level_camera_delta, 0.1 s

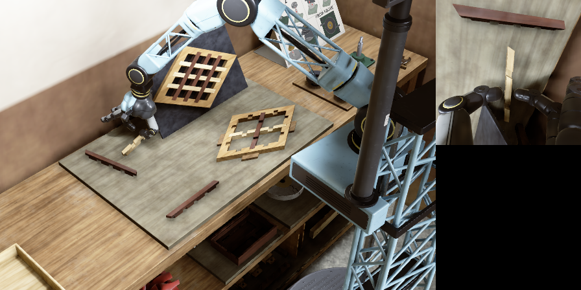R -279 1371 1715, -15 99 9, -86 -17 49, 20, tips 0 -23 158, 30 122 160, 0 21 160, -30 123 159. Camera 1450, 0 64 77, 100 0 0

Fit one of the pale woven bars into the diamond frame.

R497510505500500500499t500499500i500504496m500501500r500503497
